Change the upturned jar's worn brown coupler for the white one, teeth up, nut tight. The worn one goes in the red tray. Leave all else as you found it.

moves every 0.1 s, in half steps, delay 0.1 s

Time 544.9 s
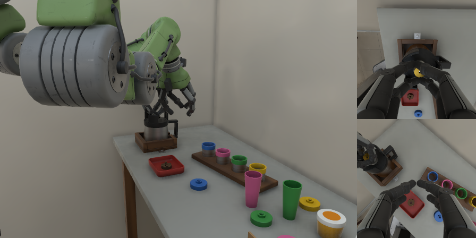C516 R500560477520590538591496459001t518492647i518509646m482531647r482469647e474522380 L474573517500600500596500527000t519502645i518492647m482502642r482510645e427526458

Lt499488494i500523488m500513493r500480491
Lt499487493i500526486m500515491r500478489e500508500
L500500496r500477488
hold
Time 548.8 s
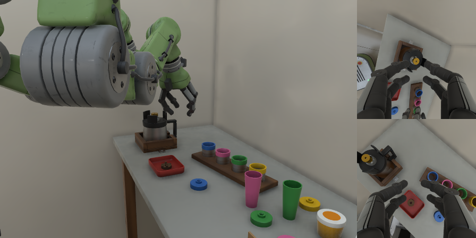C516 R500560477520590538591496459033t518471647i518520646m482531647r482469647e474522380 L465550511526591533571459557030t518523647i518477646m482477647r482523646e410535439

Ri500510500
Ri500507500
hold
hold
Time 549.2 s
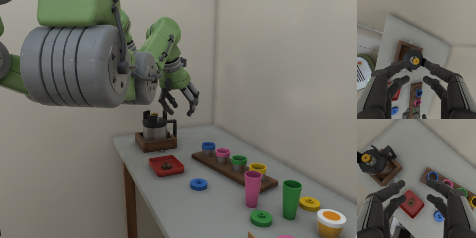C516 R500560477520590538591496459045t518469647i518530647m482531647r482469647e474522380 L465550511526591533571459557030t518523647i518477646m482477647r482523646e410535439

hold
hold
hold
hold
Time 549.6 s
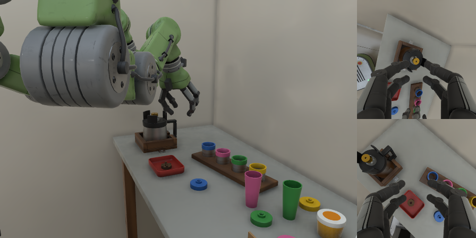C516 R500560477520590538591496459046t518469647i518531647m482531647r482469647e474522380 L465550511526591533571459557030t518523647i518477646m482477647r482523646e410535439

hold
hold
hold
hold
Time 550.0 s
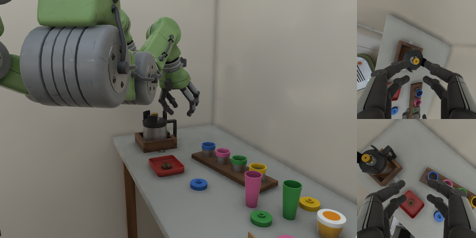C516 R500560477520590538591496459046t518469647i518531647m482531647r482469647e474522380 L465550511526591533571459557030t518523647i518477646m482477647r482523646e410535439

done
